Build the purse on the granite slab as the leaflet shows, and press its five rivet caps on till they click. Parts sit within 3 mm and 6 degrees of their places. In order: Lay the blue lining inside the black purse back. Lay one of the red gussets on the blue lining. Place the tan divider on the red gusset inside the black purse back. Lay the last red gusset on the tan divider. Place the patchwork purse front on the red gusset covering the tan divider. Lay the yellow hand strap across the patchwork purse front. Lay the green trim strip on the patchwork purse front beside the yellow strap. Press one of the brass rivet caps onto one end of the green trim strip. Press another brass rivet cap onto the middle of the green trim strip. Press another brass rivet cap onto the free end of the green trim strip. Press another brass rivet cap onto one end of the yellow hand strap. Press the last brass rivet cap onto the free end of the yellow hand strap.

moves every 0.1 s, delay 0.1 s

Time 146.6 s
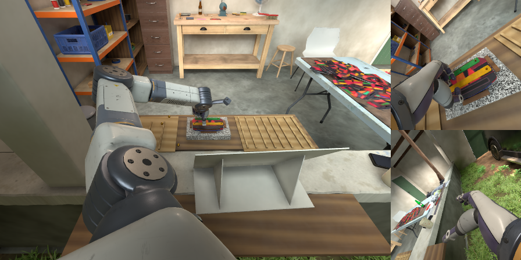C541 R634582213529530591595501469096t515488623i521606624m504606625r487607622l472604602e547623138 L505636422501600499505499400011t518472607i517435608m507457574r490460566l479461559e442555360 E562541

L458507467500498500500
L458512467500498500500e473479482
L460516468500498500500e478484484
L463520471500498500500
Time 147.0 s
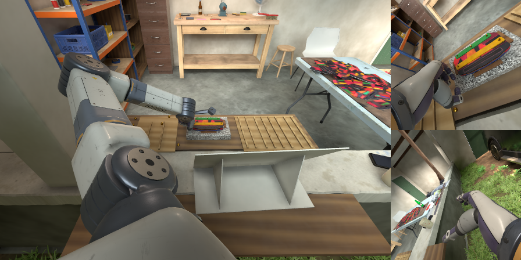C541 R634582213529530591595501469096t515488623i521606624m504606625r487607622l472604602e547623138 L489639409500600500508500400011t518472607i517435608m507457574r490460566l479461559e430546353 E562541

L467520475500498500500
L476518481
L484512487
L491507493
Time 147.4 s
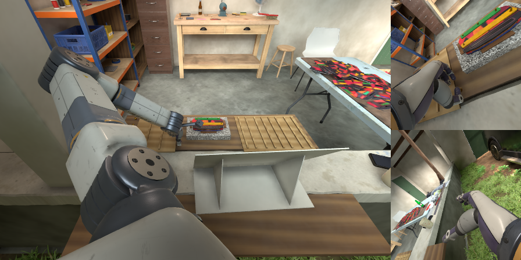C541 R634582213529530591595501469096t515488623i521606624m504606625r487607622l472604602e547623138 L478647399501600500510500400011t518472607i517435608m507457574r490460566l479461559e425542349 E562541

L495504497500499501500
hold
hold
hold
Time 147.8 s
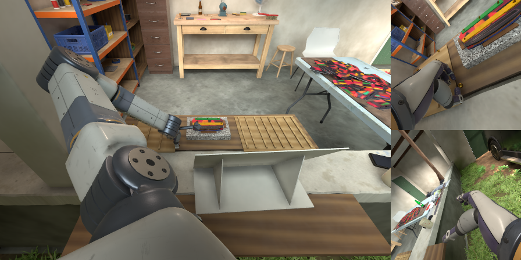C541 R634582213529530591595501469096t515488623i521606624m504606625r487607622l472604602e547623138 L476648398500600500511500401011t518472607i517435608m507457574r490460566l479461559e424542348 E562541

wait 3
L500506500
L501512499
L501515499
L500513500
